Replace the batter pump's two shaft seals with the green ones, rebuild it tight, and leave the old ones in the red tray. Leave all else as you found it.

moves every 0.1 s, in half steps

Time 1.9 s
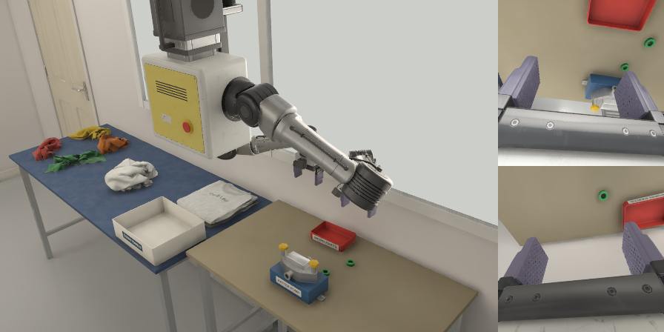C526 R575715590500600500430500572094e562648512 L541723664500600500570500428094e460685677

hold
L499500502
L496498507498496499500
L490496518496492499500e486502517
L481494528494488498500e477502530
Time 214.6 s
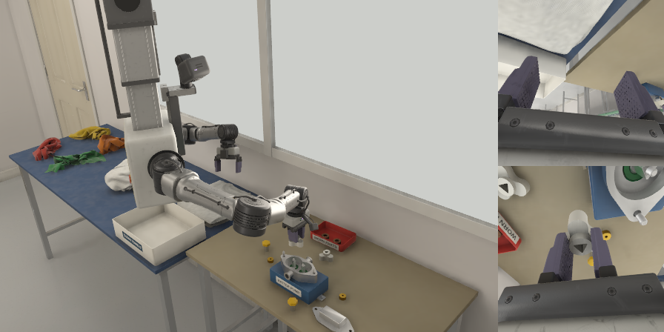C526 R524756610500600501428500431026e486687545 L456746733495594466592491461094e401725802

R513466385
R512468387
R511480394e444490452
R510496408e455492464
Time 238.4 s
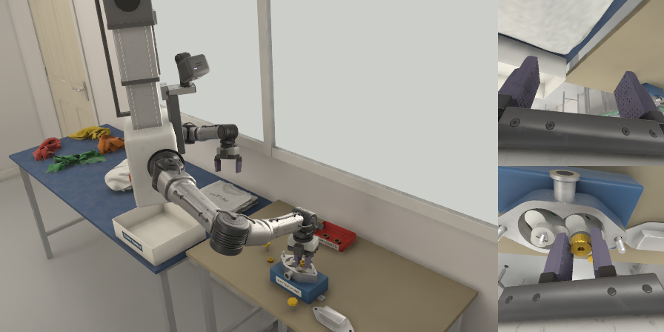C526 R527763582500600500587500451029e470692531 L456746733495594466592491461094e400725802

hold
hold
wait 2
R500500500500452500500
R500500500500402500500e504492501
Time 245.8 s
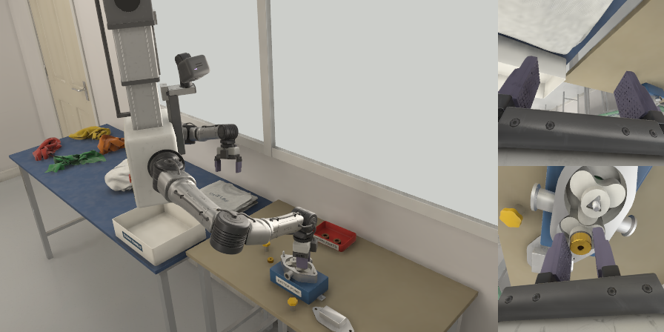C526 R527763582500600500530500595030e470691531 L456746733495594466592491461094e401725802

R500500500500374500500e500496500
R500500500500374500500
R500500500500374500500
R500500500500376500500e503492500
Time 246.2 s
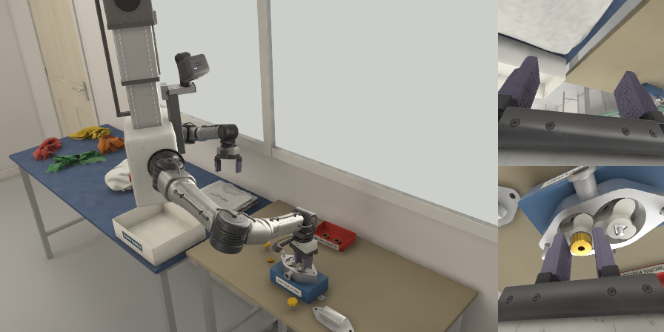C526 R527763582500600500445500584030e470690531 L456746733495594466592491461094e400724802

R500500500500374500500
R500498500500374500500
R500500500500374500500
R500502500500374500500
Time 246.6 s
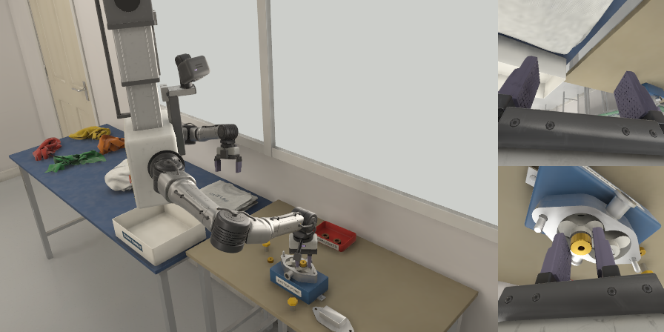C526 R527763582500600500400500499030e470690531 L456746733495594466592491461094e401725802

R500500500500374500500
R500500500500374500500e502496501
R500500500500376500500
R500500500500384500483
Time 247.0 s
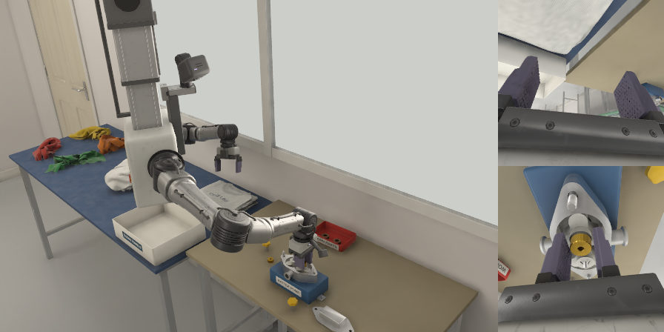C526 R527763582500600500438500422030e471689531 L456746733495594466592491461094e401725802

R500500500500424500500
R500500500501468498500
hold
hold
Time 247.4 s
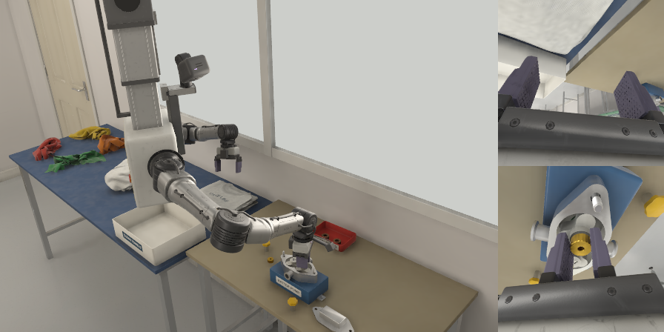C526 R527763582500600500468500405024e470689531 L456746733495594466592491461094e401725802

hold
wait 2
R500500500500550500500e502496501
R500500500500600500500
R500500500500624500500
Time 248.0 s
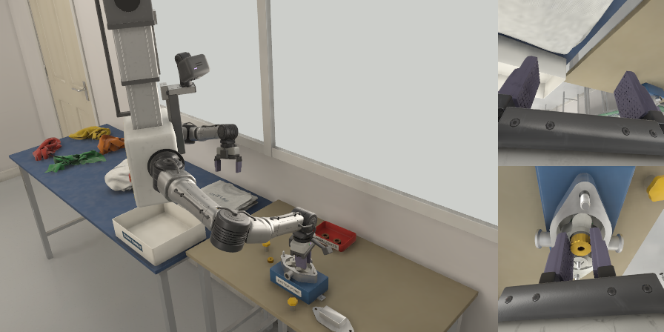C526 R527763582500600500448500415024e470689531 L456746733495594466592491461094e400724802

R500500500500624500500
R500500500500626500500e498500499
R500500500500626500500
R500500500500626500500
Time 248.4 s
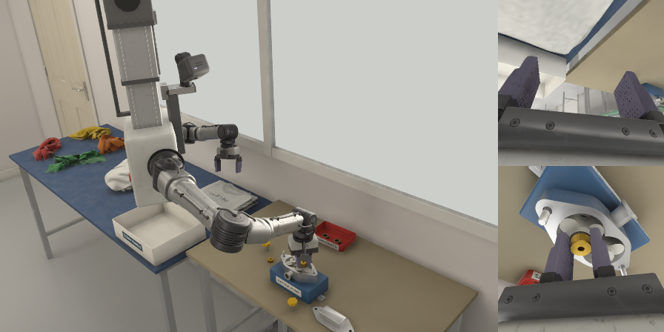C526 R527763582500600500400500498024e470690531 L456746733495594466592491461094e400724802

R500500500500626500500e500502500
R500500500500626500500
R500500500500626500500
R500500500500626500500e498500499
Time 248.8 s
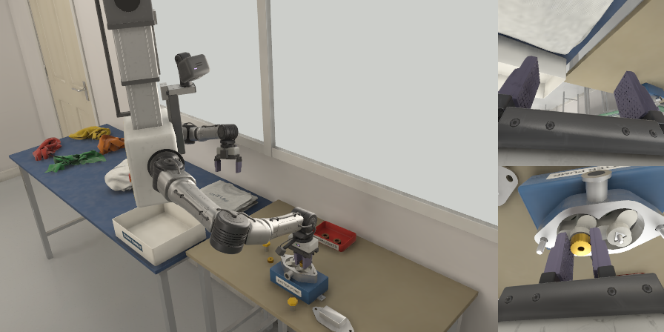C526 R527763582500600500435500576024e470690531 L456746733495594466592491461094e400725802

R500500500500626500500
R500500500500624500500
R500500500500624500500e500502500
R500500500500626500500
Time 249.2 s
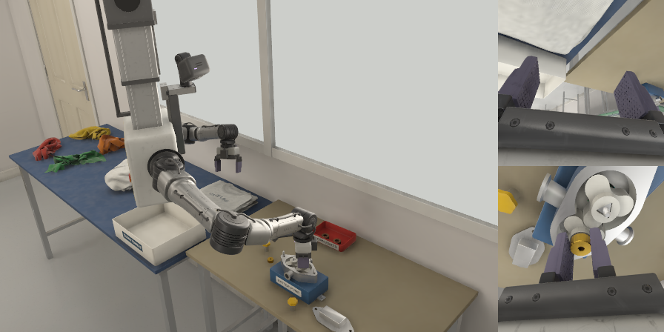C526 R527763582500600500518500598024e470691531 L456746733495594466592491461094e400725802

R500500500500626500500
R500500500500626500500e498500499
R500500500500626500500
R500500500500626500500
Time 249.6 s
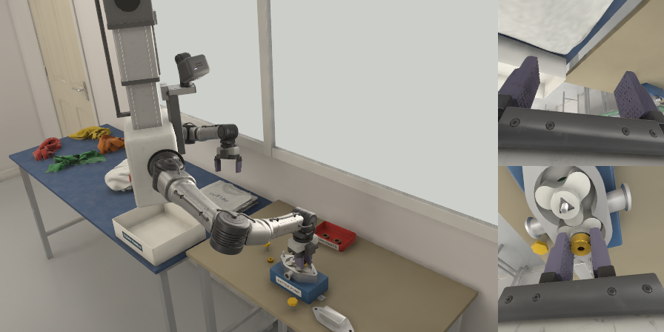C526 R527763582500600500588500548024e470691531 L456746733495594466592491461094e400725802

R500500500500626500500e498500499
R500500500500626500500
R500500500500618500510
R500500500500576500506
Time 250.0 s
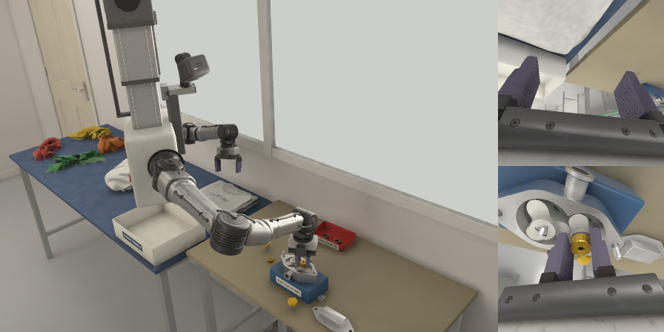C526 R527764582500600500596500472024e470692531 L456746733495594466592491461094e400725802

R500500500500530500500
hold
hold
hold
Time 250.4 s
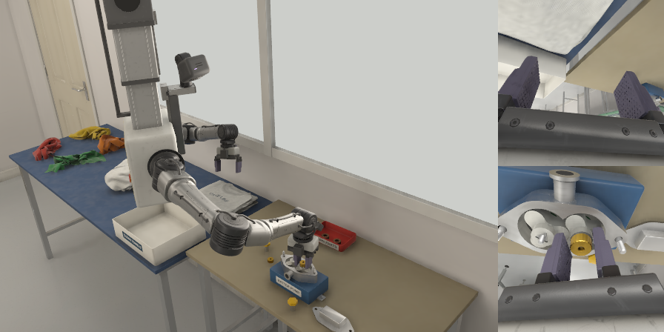C526 R527764582500600500587500451030e470692531 L456746733495594466592491461094e400725802

R500500500500454500500
R500500500500410500500e503490500
R500500500500386500500
R501498498500386500500
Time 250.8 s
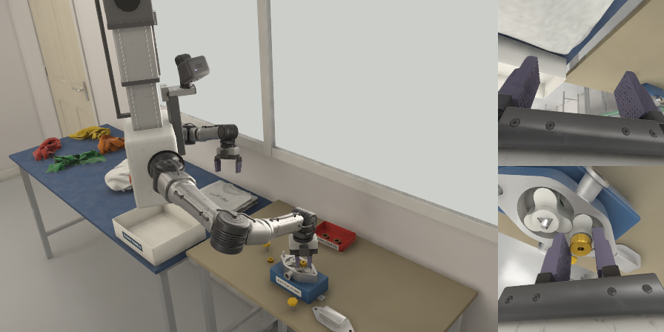C526 R527763582500600500600500510030e470691531 L456746733495594466592491461094e401725802

R498500499500386500500
R500502500500384500500
R500502500500384500500
R500500500500386500500e502496501
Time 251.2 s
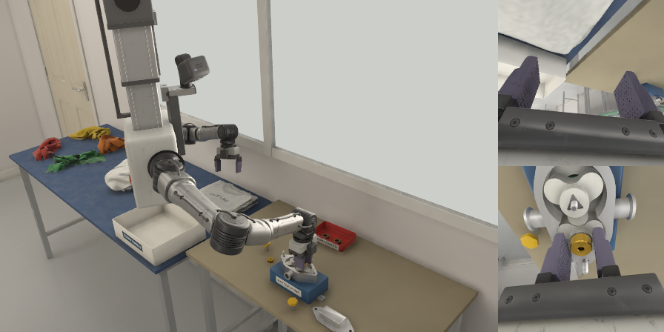C526 R527764582500600500561500579030e470691530 L456746733495594466592491461094e401725802

R500498500500386500500
R500498500500384500500
R500502500500384500500
R500500500500386500500e500496500
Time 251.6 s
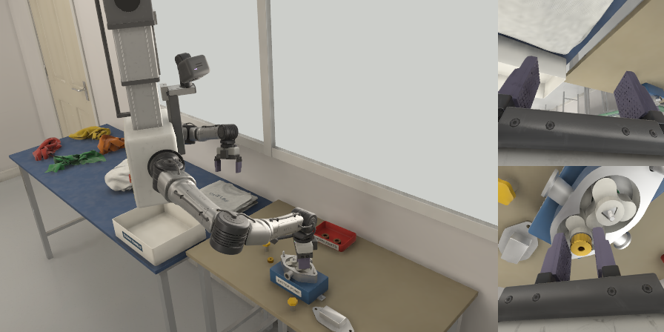C526 R527764582500600500494500600030e470691531 L456746733495594466592491461094e401725802

R500500500500386500500
R500500500500384500500
R500502500500384500500
R500500500500384500500e503492500
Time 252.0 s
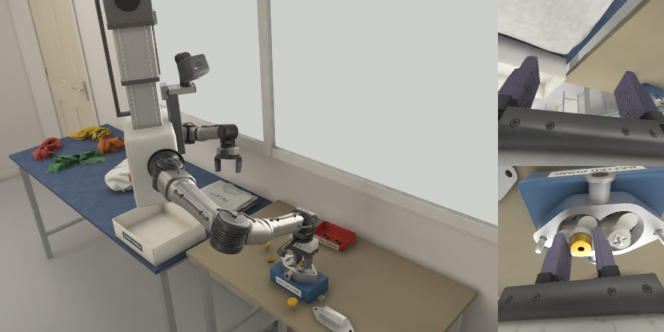C526 R527764582500600500417500556030e470690531 L456746733495594466592491461094e400724802

R500500500500384500500
R503498500498386499500
R500498500500386500500
R499500502500392500483
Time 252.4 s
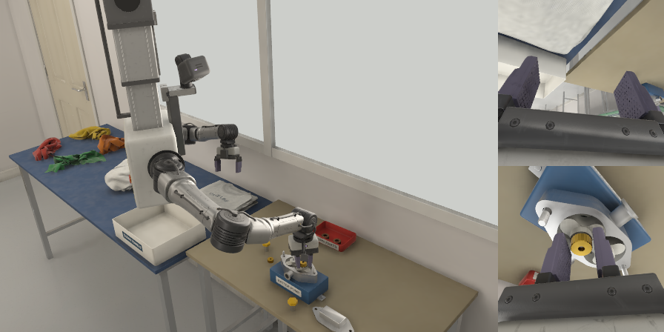C526 R527764582500600500402500479030e470690531 L456746733495594466592491461094e401725802

R500500500500430500500
R500500500500472500500
hold
R500500500
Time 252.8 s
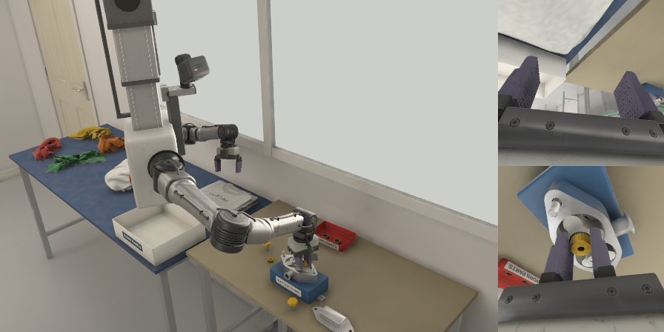C526 R527763582500600500409500458024e470690531 L456746733495594466592491461094e401725802

hold
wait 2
R500500500500546500500
R500500500500590500500e502496501
R500500500500614500500
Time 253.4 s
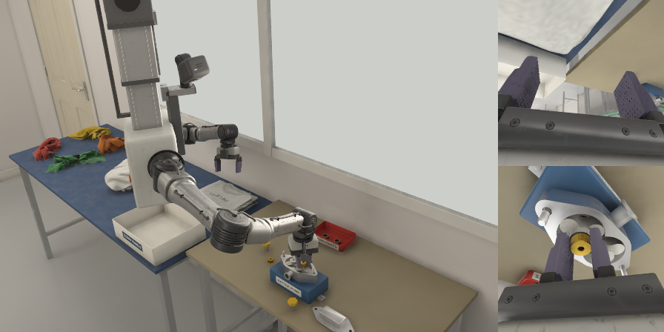C526 R527764582500600500401500487024e470690531 L456746733495594466592491461094e401725802

R500500500500614500500
R500500500500616500500
R500500500500616500500
R500500500500616500500e498500499
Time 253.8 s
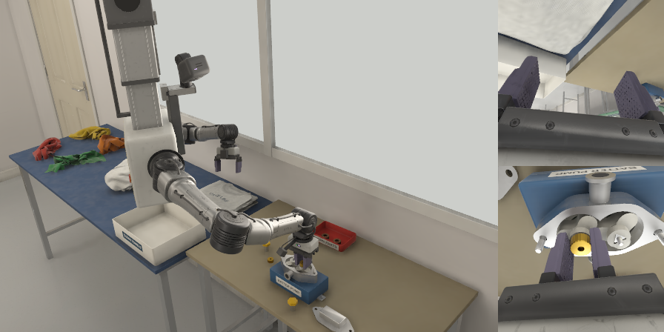C526 R527764582500600500423500564024e470690531 L456746733495594466592491461094e400725802

R500500500500614500500
R500500500500614500500
R500500500500614500500e502500501
R500500500500616500500
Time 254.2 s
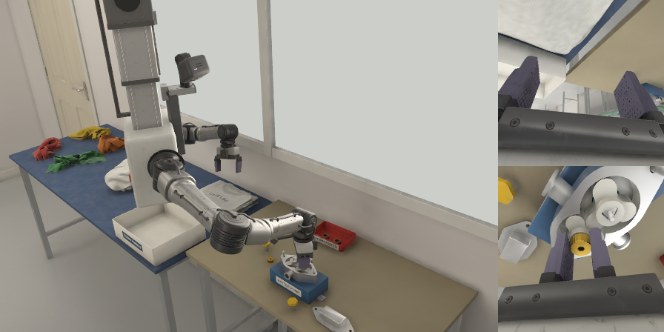C526 R527764582500600500503500600024e470690531 L456746733495594466592491461094e401725802

R500500500500616500500
R501500498500616500500
R501500498500616500500e498500499
R501500498500616500500
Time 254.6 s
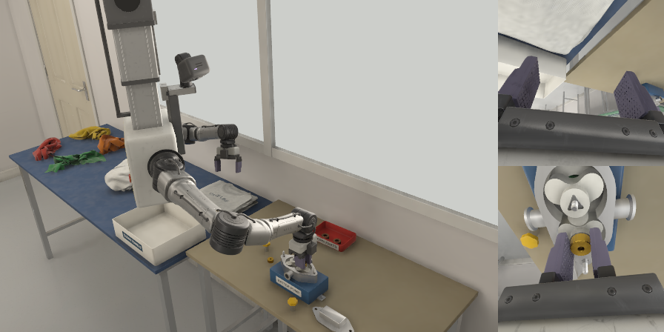C526 R527764582500600500575500566024e470691531 L456746733495594466592491461094e400725802

R501500498500616500500
R501500498500616500500
R501500498500616500500e498500499
R500500500500616500500
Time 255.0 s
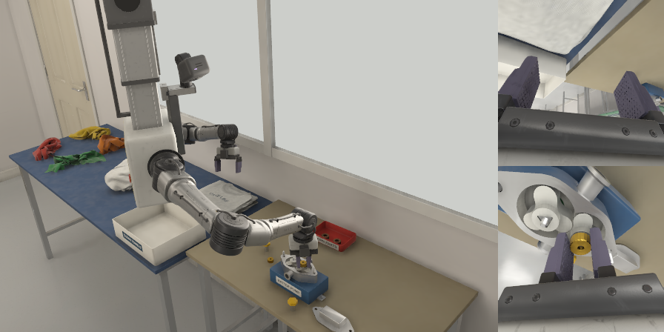C526 R527764582500600500600500491025e470691530 L456746733495594466592491461094e400725802

R500500500500610500500
R502500501500572500500
R502500501500530500500
hold
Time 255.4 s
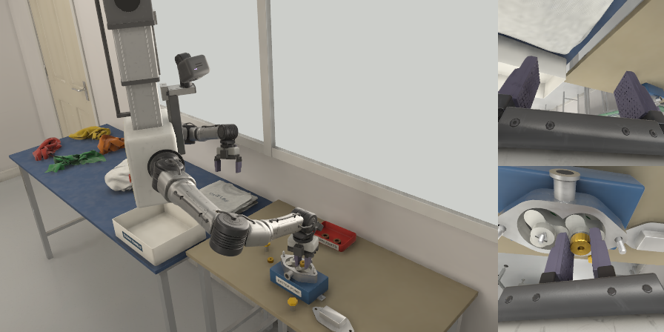C526 R527764582500600500587500451024e470692530 L456746733495594466592491461094e400725802

hold
R500500500500502500510
R500500500500502500506
hold
hold
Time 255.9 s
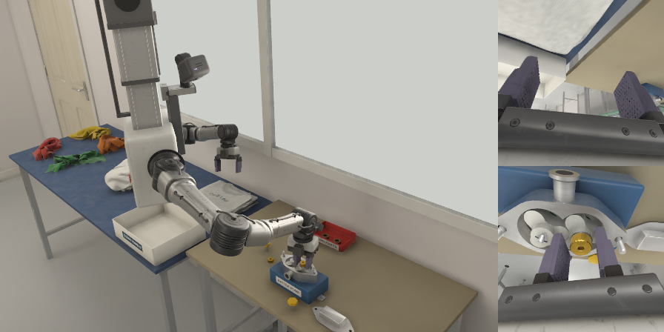C526 R527764582500600500587500451033e470692530 L456746733495594466592491461094e400725802

hold
hold
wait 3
R500484500
R499468502500496500500
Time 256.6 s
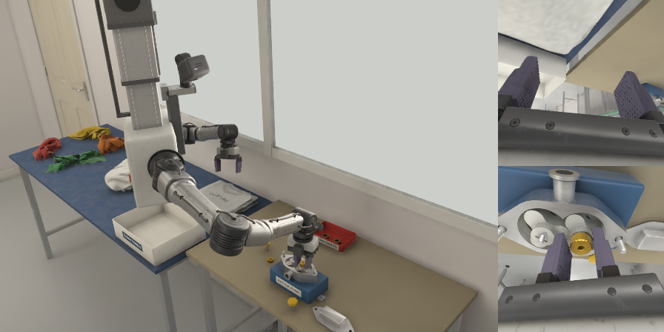C526 R527763582500600500587500451029e469692530 L456746733495594466592491461094e400725802

R492452512500472500500e497478495
R482450527500444500509
R472466542500416500500
R464490551500398500500
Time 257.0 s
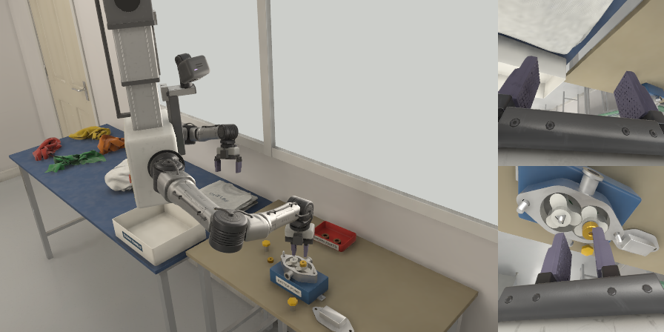C526 R524754587500600500599500484030e469688530 L456746733495594466592491461094e401725802

R462506554500390500500
R463508553500388500500
R462508551500388500500e520500517
R462506554500386500500
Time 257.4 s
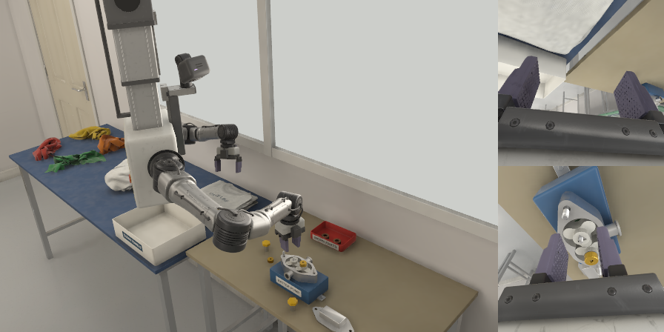C526 R516755598500600500581500559038e472689532 L456746733495594466592491461094e401725802

R462506554500386500500
R463510553499388502500
R463508553500388500500
R462508554502388501500e529504527
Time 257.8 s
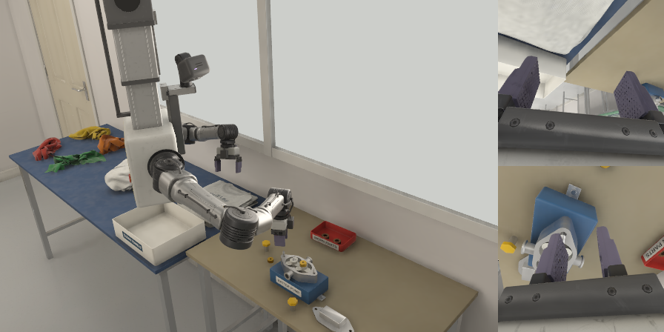C526 R510756608500600499523500597038e477691536 L456746733495594466592491461094e400725802

R462516554502388501500e532502530
R464526551500390500500e534510537
R467548545500400500500e533518538
R472570539500418500500
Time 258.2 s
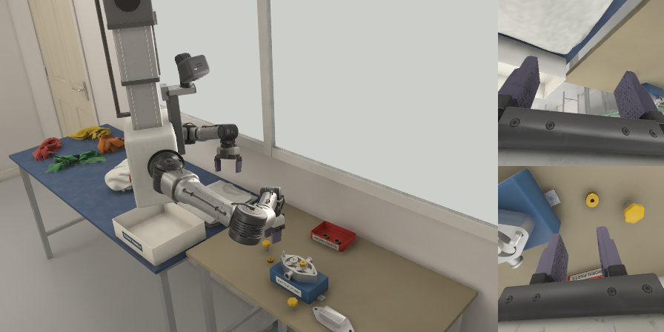C526 R501762620500600500441500581038e484693543 L456746733495594466592491461094e401725802

R482588524500450500500
R492590509500478500500
R497572500
R500548500
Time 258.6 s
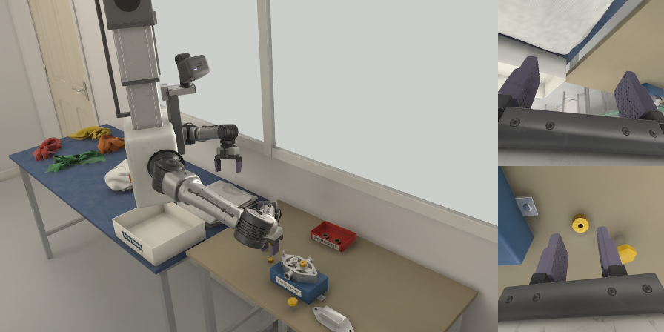C526 R499779623500600500423500564038e487701549 L456746733495594466592491461094e401725802

R501522498
hold
R500500500
hold
R500502500
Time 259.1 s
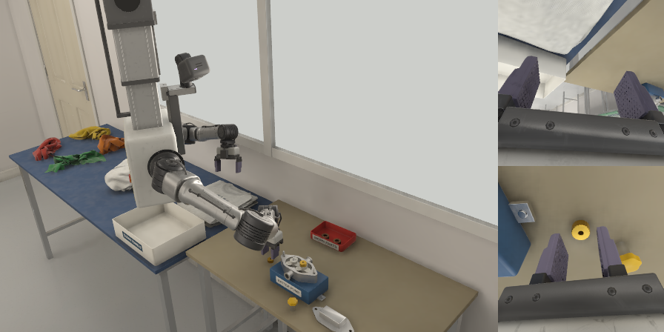C526 R499782623500600500424500565038e487702549 L456746733495594466592491461094e401725802

R500508500
R501516498
R500524500
R503530500
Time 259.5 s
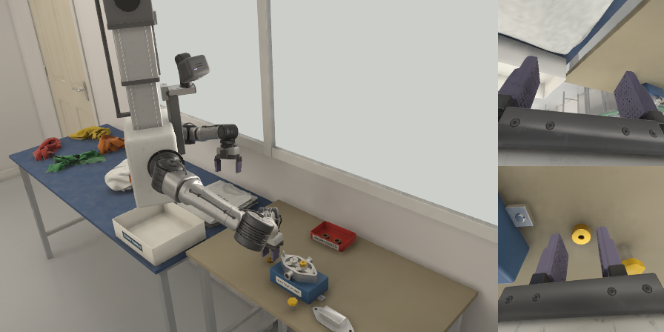C526 R499785623500600500424500565038e487704550 L456746733495594466592491461094e401725802

R502528501
R500522500
hold
hold
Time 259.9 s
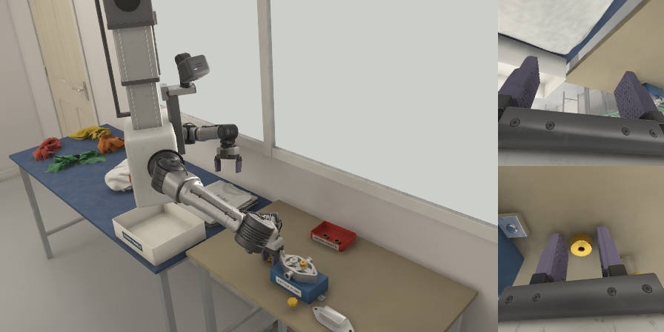C526 R499790623500600500424500565038e487706551 L456746733495594466592491461094e401725802

hold
R500500500500500500474
R500500500
hold
hold
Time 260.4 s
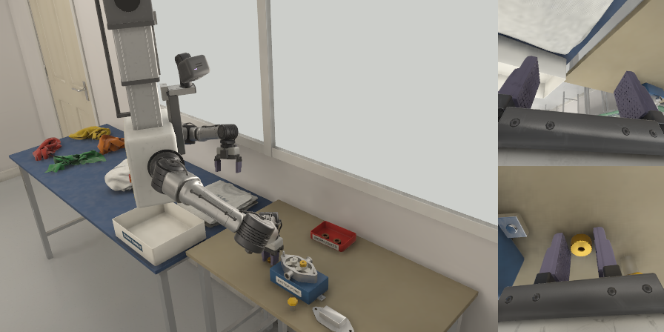C526 R499790623500600500424500565027e487706551 L456746733495594466592491461094e401725802

hold
hold
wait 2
R500484500
R500464500
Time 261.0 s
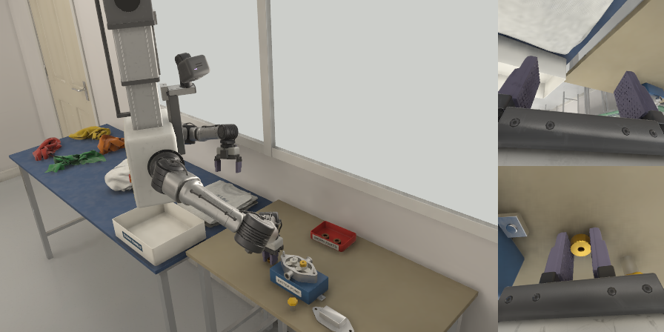C526 R499790623500600500424500565023e487706551 L456746733495594466592491461094e401725802

R501438498e500464487
R501422498500498500500
R504410495500488500500
R506412490500474500500
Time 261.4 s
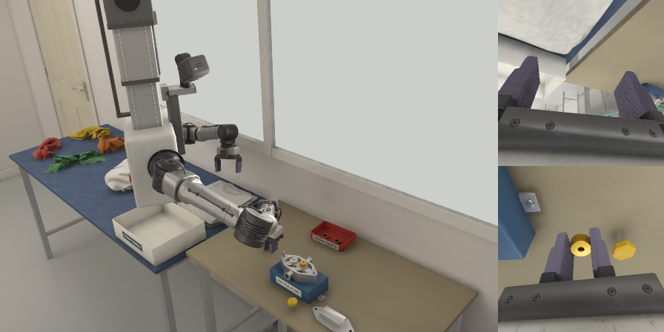C526 R499774622500600500422500562023e486698547 L456746733495594466592491461094e400725802

R514422478500442500500
R521436466499412502500
R527456460499394502500e479460472
R528472458500388500500
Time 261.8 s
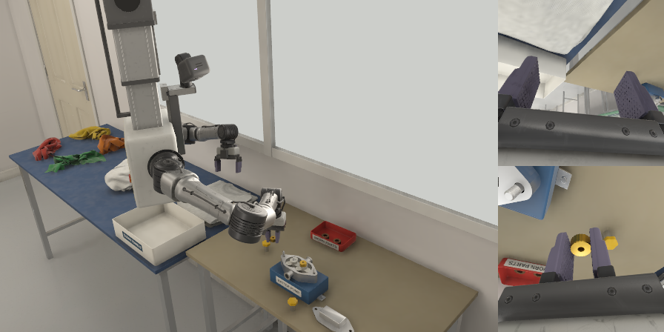C526 R503760616500600500401500512023e482689541 L456746733495594466592491461094e400725802

R528482458500384500500
R526488457498384499500
R528490458498384499500
R529490456500384500500e478486479
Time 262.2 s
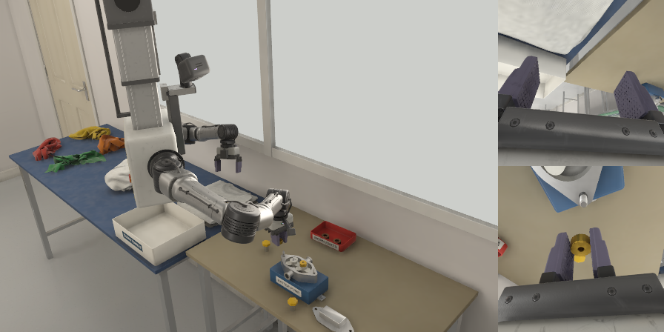C526 R509757608500600500423500436023e477686536 L456746733495594466592491461094e400725802

R529490456500386500500e478484479
R528490455500386500500e479488482
R526490457500384500500e480492483
R528490458500384500500e480492483
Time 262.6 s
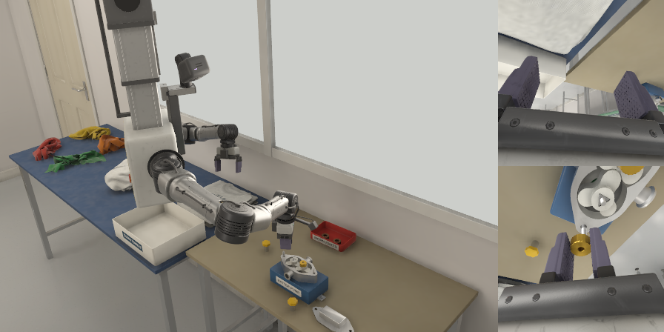C526 R514755598500600500493500400023e473684533 L456746733495594466592491461094e401725802

R527500460500386500500e485496487
R525512461498394499500
R518526473498426499500
R509532487500462500500
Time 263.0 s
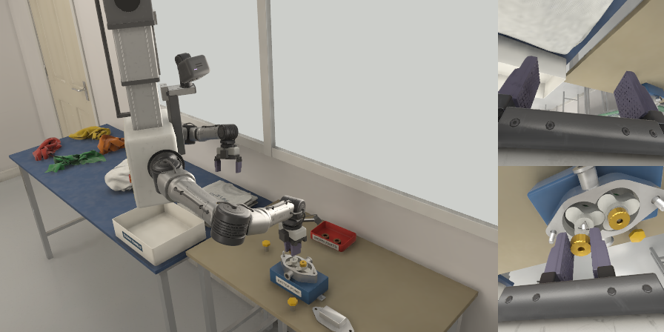C526 R519757591500600500559500419023e471684531 L456746733495594466592491461094e401725802

R503522497
R500510500
hold
hold
